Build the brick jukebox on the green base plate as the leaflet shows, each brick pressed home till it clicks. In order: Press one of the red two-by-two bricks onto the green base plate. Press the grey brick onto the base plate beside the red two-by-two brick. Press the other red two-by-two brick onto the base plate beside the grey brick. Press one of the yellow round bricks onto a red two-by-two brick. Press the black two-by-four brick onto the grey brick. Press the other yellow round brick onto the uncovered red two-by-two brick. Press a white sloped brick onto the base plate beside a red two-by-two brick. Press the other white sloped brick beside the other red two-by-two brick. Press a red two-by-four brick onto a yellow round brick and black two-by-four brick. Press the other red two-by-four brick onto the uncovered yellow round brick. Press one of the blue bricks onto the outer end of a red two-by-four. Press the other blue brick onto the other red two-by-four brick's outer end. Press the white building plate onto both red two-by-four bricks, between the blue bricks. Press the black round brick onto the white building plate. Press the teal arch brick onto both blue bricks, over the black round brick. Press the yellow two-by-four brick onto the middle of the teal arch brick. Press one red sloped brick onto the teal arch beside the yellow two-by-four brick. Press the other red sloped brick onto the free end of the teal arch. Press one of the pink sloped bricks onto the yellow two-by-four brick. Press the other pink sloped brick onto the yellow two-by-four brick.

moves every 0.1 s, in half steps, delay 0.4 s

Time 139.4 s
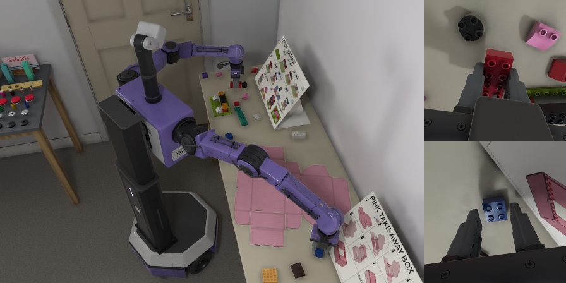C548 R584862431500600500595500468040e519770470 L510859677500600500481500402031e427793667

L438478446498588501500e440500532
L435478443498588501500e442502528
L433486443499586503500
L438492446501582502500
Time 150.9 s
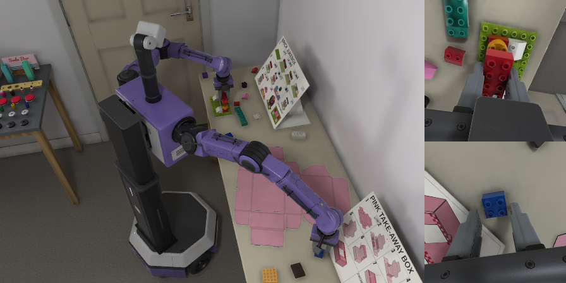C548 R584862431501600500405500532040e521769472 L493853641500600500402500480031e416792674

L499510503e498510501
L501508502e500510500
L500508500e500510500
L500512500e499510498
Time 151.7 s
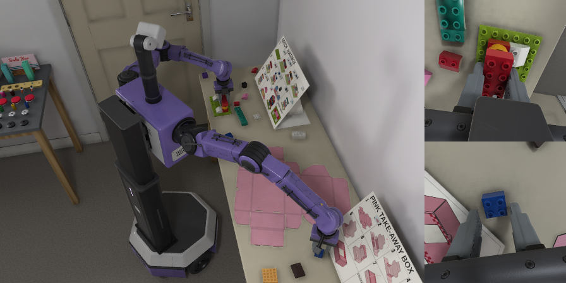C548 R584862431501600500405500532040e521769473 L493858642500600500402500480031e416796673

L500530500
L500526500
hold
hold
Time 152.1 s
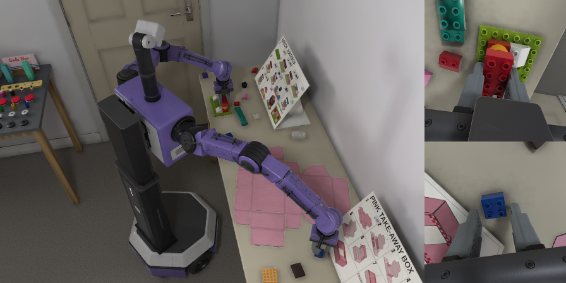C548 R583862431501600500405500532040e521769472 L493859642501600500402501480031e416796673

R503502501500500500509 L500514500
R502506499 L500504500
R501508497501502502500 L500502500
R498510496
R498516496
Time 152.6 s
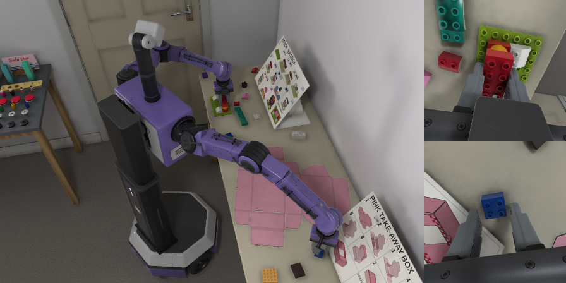C548 R583862431501600500405501532040e521769472 L493859642501600501402501480031e416796673

R497524499
R498530501
R501530502
R500524500
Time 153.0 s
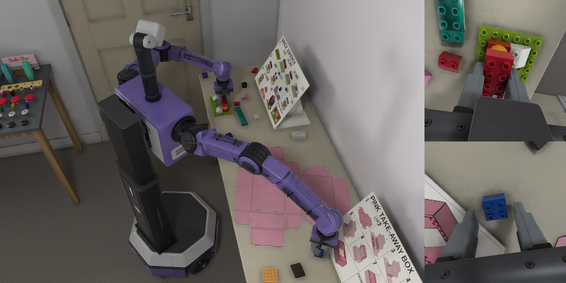C548 R583864430500600501406500533049e521771471 L493859642500600500402500480031e416796673

R500514500497500499460 L498502501500500500517
R500506500497500499460
R500502500500500500466 L498500501
R500502500
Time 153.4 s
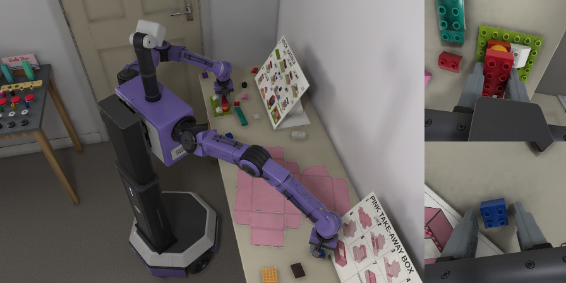C548 R583868430500600501406500533049e521774471 L493859642500600500402500480031e416795673

R500500500 L501496497
R498486501500500500500 L502486499
R495468509500496500500 L500470500
R485448537500482500500 L496440502e495470504
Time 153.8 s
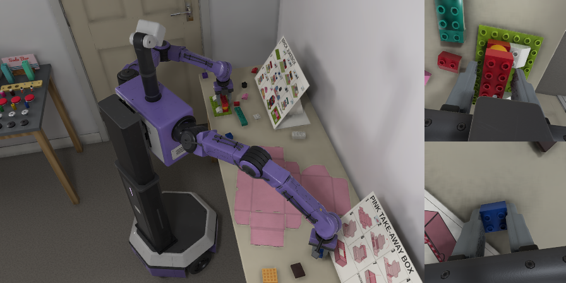C548 R583869430500600500406500533031e521774470 L493859642500600500402500480048e416795673

R470440569500468500500 L486418504
R456448598500452500500 L454428515500494500500
R444464616500442500500 L420456527500490500500e419474529
R440478627500436500500 L391488535498486501500e395496533
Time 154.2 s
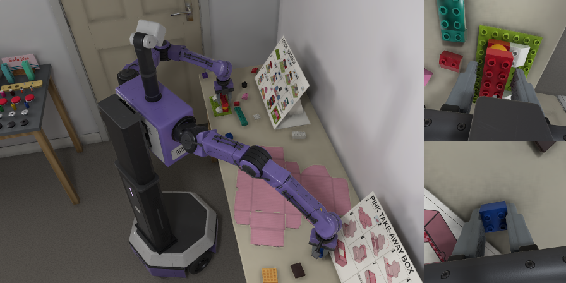C548 R583867431500600500405500532031e521769472 L493856642500600501402500480048e416793674

R441486633500432500500 L377504538498484501500e376504530
R441490635501432502500 L374512540498482501500e370506521
R441494635501432502500 L374518540501482502500e365506513
R441494633501432502500e470446543 L374518540501482502500e364508502
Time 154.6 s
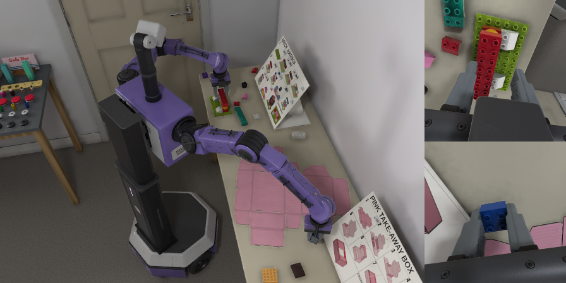C548 R576859447501600500400501506031e515752478 L485846644501600501403501477048e405788677

R441494633501432502500e474450546 L373518538501484502500e362510490
R442492632501432502500e476456547 L375518537499484503500
R442492632501432502500e477462544 L383518536499486503500
R442494632502432499500e479466543 L406514528499488503500
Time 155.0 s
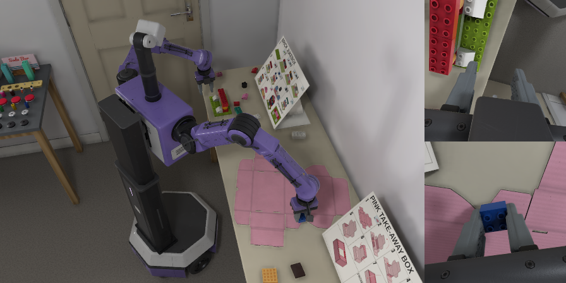C548 R567857469500600500405500468031e510741484 L465847651501600500405501468048e383789680

R442494632502432499500e481470543 L432510520501490502500
R442494632503432501500 L462506512
R442494632501432502500
R443494634501432502500
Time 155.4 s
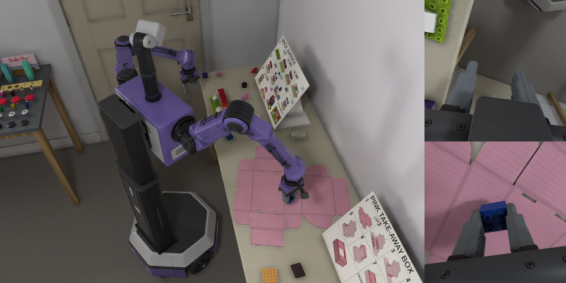C548 R557856491500600500425500434031e506734492 L445850657501600500409501459048e362791676

R443494634500434500500
R442492632502434499500
R442492632503434501500e496490552
R442492632503432501500e498494553
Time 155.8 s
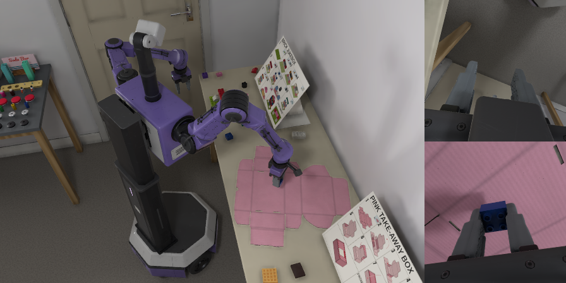C548 R548855512500600500456500410031e503730500 L439851659500600500410500456048e356791674

R443494634501432502500
R443494634501432502500
R443492634503434501500
R444492636503434501500
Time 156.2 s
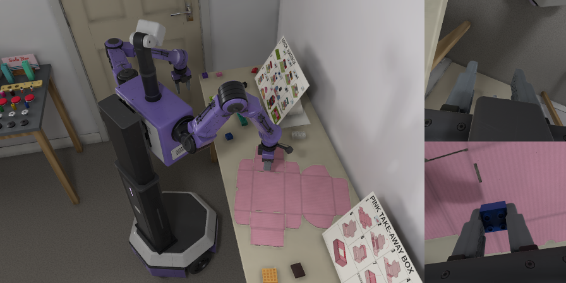C548 R538854534500600500492500400031e502728509 L439851659500600501410500456048e357791674

R444492636503434501500e509510563
R444492636503432501500e509514568
R444492636503432501500
R444490636503432501500
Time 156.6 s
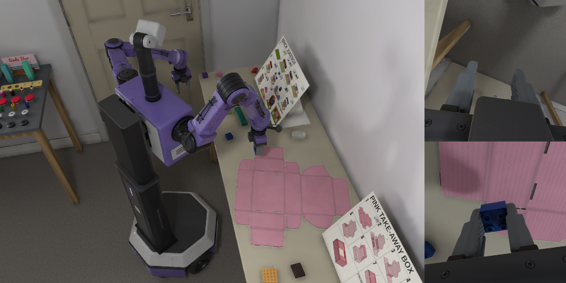C548 R529853556500600499531499405031e503728519 L439851659500600501410500456048e357791675

R444490636503434501500
R444490636503434501500e506530576
R444492636503434501500e501534580
R443492639503434501500e497538581
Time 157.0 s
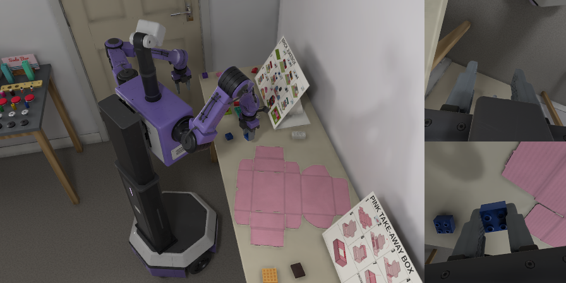C548 R519852577500600499565499424031e505731531 L439851659500600501410500456048e357791675

R443492639503434501500e496544580
R444490636503432501500e493550581
R444490636503432501500e488554581
R445492633503434501500e482558581
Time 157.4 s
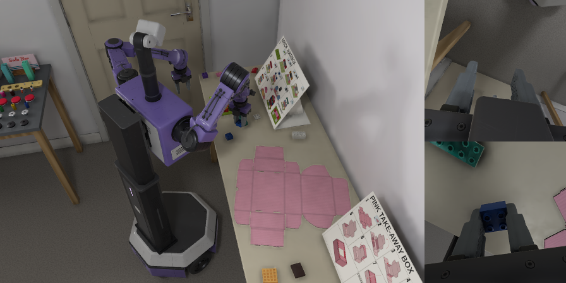C548 R510851599500600499589499454031e505736544 L439851659500600501410500456048e357791675

R448496626503438501500e477560581
R459504599502452499500
R473510570502468499500
R488510538502482499500
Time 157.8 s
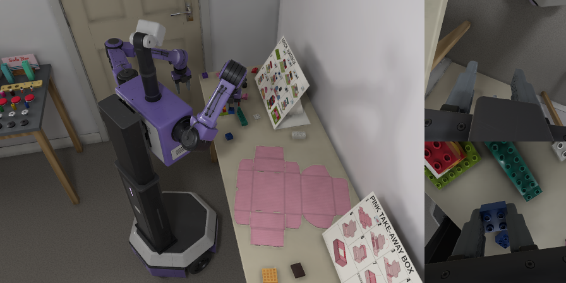C548 R501850621500600499600500491031e503744557 L439851659500600501410500456048e357791675

R497506519
hold
hold
hold
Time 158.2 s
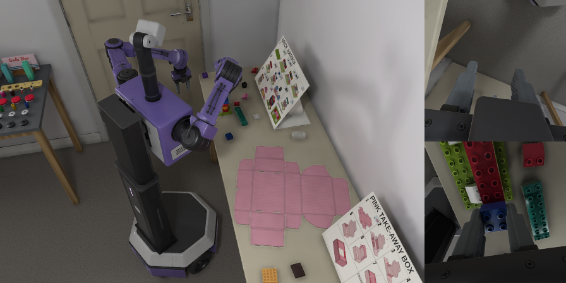C548 R494851637500600499598500517031e500752566 L439851659500600500410500456048e357791674

hold
hold
hold
R501502497
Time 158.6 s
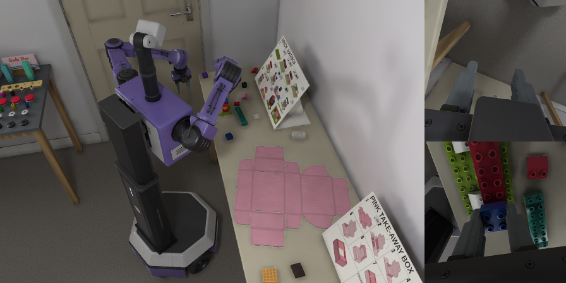C548 R493851638500600500598500520031e500752567 L439851659500600500410500456048e357791674

R503504497
R503508497
R502508499
R500508500
R500508500
R500510500
R500516500
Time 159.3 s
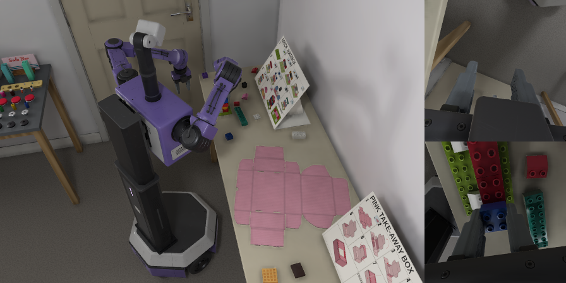C548 R494852638500600500598500520031e500753567 L439851659500600500410500456048e357791674

R500520500
R500522500
R500520500
R500524500
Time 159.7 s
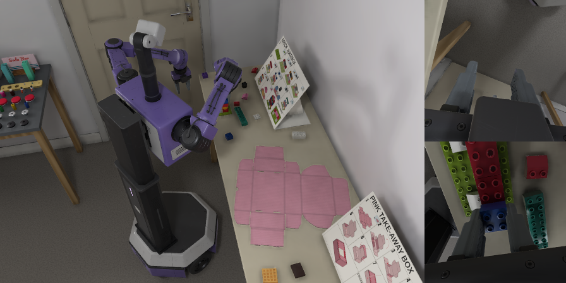C548 R494852638501600500598499519031e500753567 L439851659500600501410500456048e357791674

hold
hold
hold
R500512500
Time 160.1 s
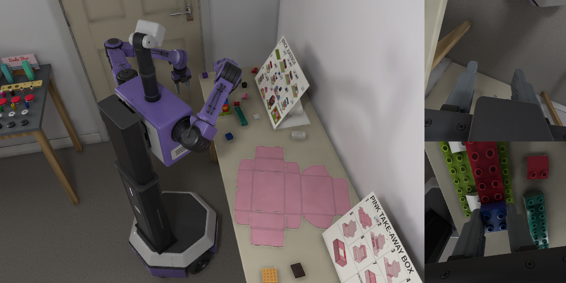C548 R494853638501600500598499519031e500754567 L438851659500600501410500456048e357791674

R500502500
R500500500
R500500500499500503517
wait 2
R499498498500500500500
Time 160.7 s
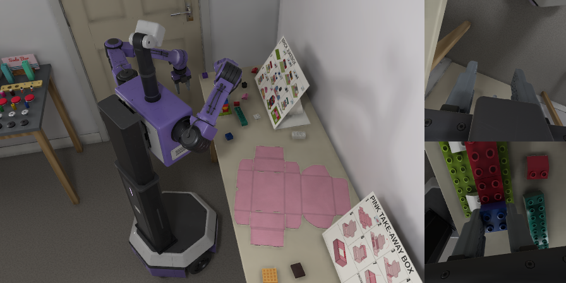C548 R494853638501600500598499519031e500754567 L439851659500600501410500456048e357791674

R500496500 L501500497500502500500
R500482500 L510502487500508500500
R502462499 L524504470500518500500
R507432495 L548510443500536500500
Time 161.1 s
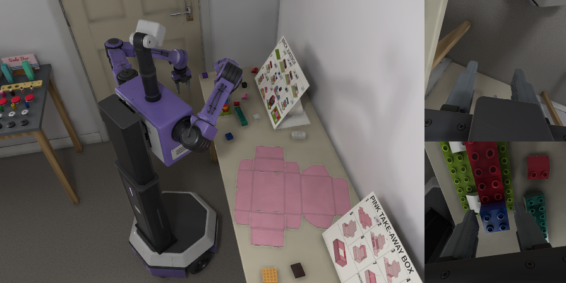C548 R494853638500600500598501519048e501754567 L439851659500600500410500456048e357791674

R519412483e499452461 L568514418500552500500
R548432460500498500500e517454447 L583516398500564500500
R582468436500494500500e537466437 L591518391500570500500
R606502417500492500500e555482429 L594518387499572498500
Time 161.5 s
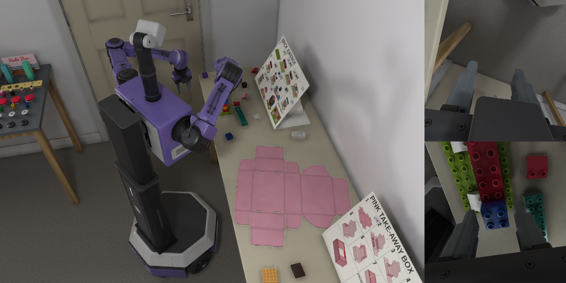C548 R494850638500600500598500519048e501751565 L441851656500600500408500462048e361791676

R616516410500492500500e560490425 L596518386497572499500
R618520408500492500500e558496426 L595518385497572499500e654526479
R615520407498492501500e554500428 L595518385499572498500e652528465
R615520407498492501500e550504427 L595518385499572498500e647532452
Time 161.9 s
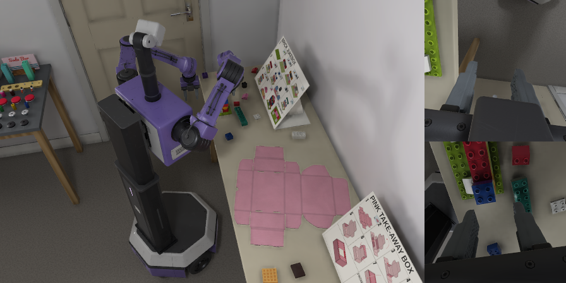C548 R502840631500600500598500521048e505745556 L454854641500600501400500496048e384792680

R615520407498492501500 L595518385499572498500e640532440
R615522407499492498500 L595518385499572498500e630534428
R616520409499492498500 L593518385499572498500e620534420
R616520409499492498500 L592518388499572498500e610536411
